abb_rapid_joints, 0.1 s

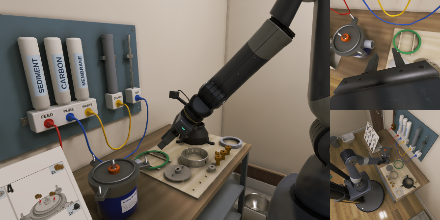R joints -11 20 117 -87 -9 -106, 499 117 161, 63 27 -72, 45 -89 5, 42. Torso joints 485. Base. Camera 100 582 457, 61 -73 -29, -77 -63 -4
MoveAbsJ [-10.6,20.3,117.2,-87.4,-8.8,-106.3], vmax, fine, tool0;
g_MoveTo 41.5;
Set_torso [484.5];
Set_base [0.0,0.0,0.0];

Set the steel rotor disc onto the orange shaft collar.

MoveAbsJ [3.2,23.2,120.9,-84.6,-24.1,-125.5], vmax, fine, tool0;
Set_base [-0.1,0.0,0.0];
